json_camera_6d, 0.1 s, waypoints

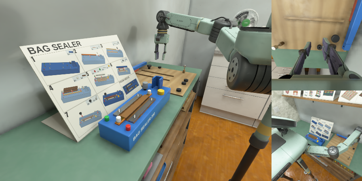R 170 -233 955, -1 90 43, -88 -21 43, 34. Base. Camera 323, 0 -89 -45
{"arm": {"position": [0.170, -0.233, 0.955], "rotation": [-0.479, 0.375, -0.794, -0.878, -0.214, 0.429], "gripper": 0.034}, "base": [0.000, 0.000, 0.000]}

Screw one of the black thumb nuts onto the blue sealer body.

{"arm": {"position": [0.178, -0.228, 1.011], "rotation": [-0.511, 0.384, -0.769, -0.860, -0.230, 0.456], "gripper": 0.034}, "base": [0.000, 0.000, 0.001]}
